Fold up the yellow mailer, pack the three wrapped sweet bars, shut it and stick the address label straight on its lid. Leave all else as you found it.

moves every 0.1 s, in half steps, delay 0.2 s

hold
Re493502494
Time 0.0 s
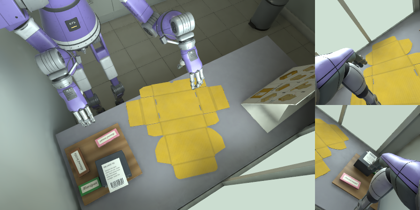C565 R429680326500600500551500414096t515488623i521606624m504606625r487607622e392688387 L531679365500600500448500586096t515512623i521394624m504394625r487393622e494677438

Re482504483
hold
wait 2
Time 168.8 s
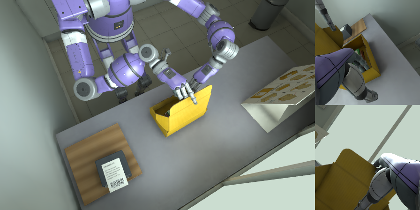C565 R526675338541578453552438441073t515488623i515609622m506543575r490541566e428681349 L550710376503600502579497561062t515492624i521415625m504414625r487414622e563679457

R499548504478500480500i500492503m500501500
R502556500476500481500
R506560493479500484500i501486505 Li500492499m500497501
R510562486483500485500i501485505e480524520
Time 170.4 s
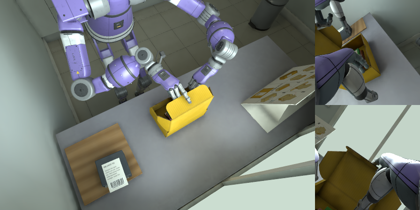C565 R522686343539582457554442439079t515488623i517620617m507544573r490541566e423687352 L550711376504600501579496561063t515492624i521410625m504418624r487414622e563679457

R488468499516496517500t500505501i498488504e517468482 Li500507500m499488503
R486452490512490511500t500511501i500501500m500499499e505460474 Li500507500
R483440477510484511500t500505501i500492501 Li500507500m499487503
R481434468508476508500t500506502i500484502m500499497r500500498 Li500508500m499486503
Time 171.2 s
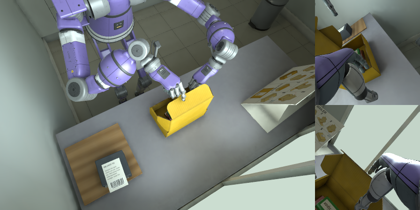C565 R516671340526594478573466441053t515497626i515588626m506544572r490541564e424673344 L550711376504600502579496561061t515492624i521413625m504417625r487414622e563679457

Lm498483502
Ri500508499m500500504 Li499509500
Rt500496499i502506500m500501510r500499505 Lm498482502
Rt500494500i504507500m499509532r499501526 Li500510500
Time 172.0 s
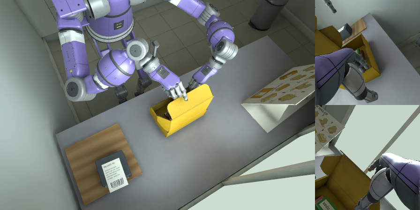C565 R516670339526594478574466441071t515491624i519601625m505554609r489543596e424673343 L550711376504600501579496561062t515492624i521413625m504417625r487414622e563679457

Rm501514498r500515498
Rm501510498r500510498 Lm498478502
Li499512500
R501502496500498500500t500505501i500496501m500502499r500499500 Lm498478501
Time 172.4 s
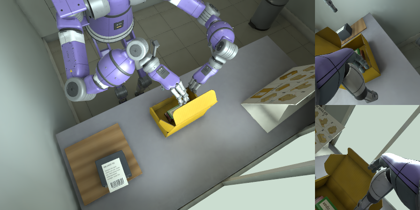C565 R516670340526594478574466441096t515488623i521606624m504606625r488600623e424673343 L550711376504600501579496561062t515492624i521413625m504417625r487414622e563679457

R495502486502490499500t500509501i500491501m500491500r500491500 L503510505m498477501
R488500474505478495500t500508501i500492501m500484501r500489500 L506494508i500513500
R480498464508470494500t500506500i500494500m500486501r500495500 L516480519
R477496463508466492500t500504500i500496500m500494501r499498500 L527470530
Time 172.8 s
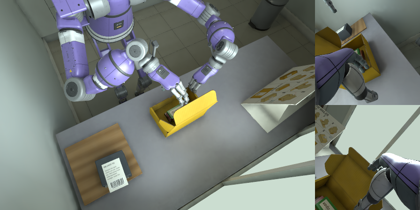C565 R515670339527594479575466443096t515493624i521601625m504608624r488601622e422673343 L550711376504600502579496561063t515492624i521412626m504416625r487414622e563679458

R477496463508466492500t500503500i500498500 L536470530498496500500i500495500m501502500
R478496465508466492500t500501500i500499500m499499500 L536474522495488505500i500490500m501514501
R480496464506468493500 L530482504490480508500m501515500
R480498464506468493500 L526486488485474509500m501512499
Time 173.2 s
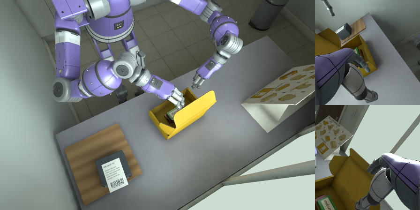C565 R511669332535593492585465460080t515500624i521594625m505596625r488595622e410673342 L555706381505600503578494562067t515492624i521424626m502396626r487414622e565675461

R480500464508468492500 L520490478482472512500i500498500m501507498
R484502467509470490500 L518490478481470511500
R491506471507470487500 L518490478481470511500
R500512475508470486500 L518488478481470511500
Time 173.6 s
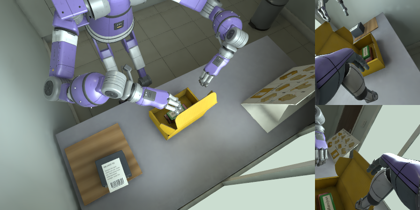C565 R507669325540591505590462479079t515500624i521594625m504594625r487594622e404671342 L560702379498600494567506574063t515492624i521415626m504413626r487414622e565675467

R506516477510472484500 L519490476481470511500
R510520478510472484500 L518492478481470511500
R514522479508472484500 L518492478481470511500
R516524479509472482500 L516490477481470511500
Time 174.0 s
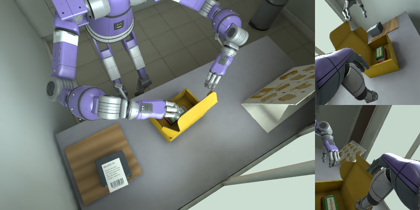C565 R507670320547586520588453495079t515500624i521594625m504594625r487594622e406673343 L564700374493598479549522585063t515492624i521415626m504414625r487414622e564677471

R513526483508478486500 L513490472483474510500
R509530488505484489500 L506494469487478509500
R508536494501492494500 L498496460492486506500
R505542497 L489498454495494503500
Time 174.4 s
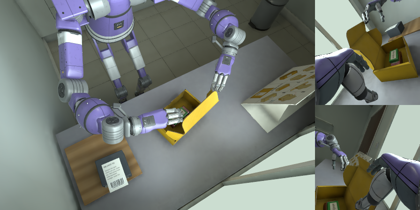C565 R510674317552578535582443507079t515500624i521594625m504594625r487595622e416675344 L567697368490593465528536589063t515492624i521414626m504414625r487414622e561680474

R502532500 L489500462
R500516500
L499500498
hold
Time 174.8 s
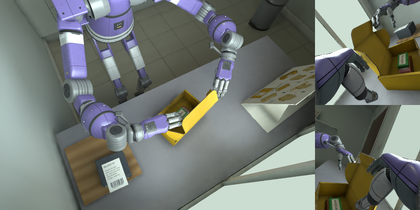C565 R511682316553576537580440510079t515500624i521594625m504594625r487595622e419677345 L566697360490591461521541589063t515492624i521414626m504414625r487414622e560683468

hold
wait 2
R500498502
hold
hold
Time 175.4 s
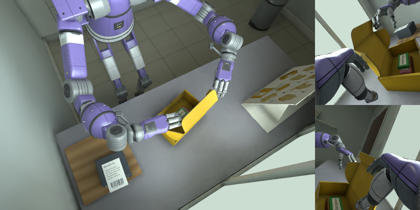C565 R511682316553577537580440510079t515500624i521594625m504594625r487595622e419677345 L566697359490591460521541589063t515492624i521414626m504414625r487414622e560683468

R484500498e483496496
R468500496
R458496493
R461488492
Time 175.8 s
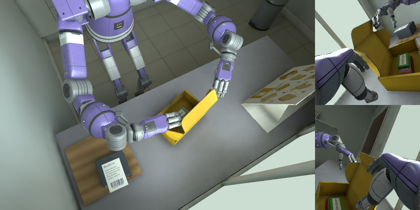C565 R510682316552577537580441510079t515500624i521594625m504594625r487595622e417677345 L566697359490591460521541589063t515492624i521414626m504414625r487414622e560683468

R464468487
R469448484
R472434480
R474436481
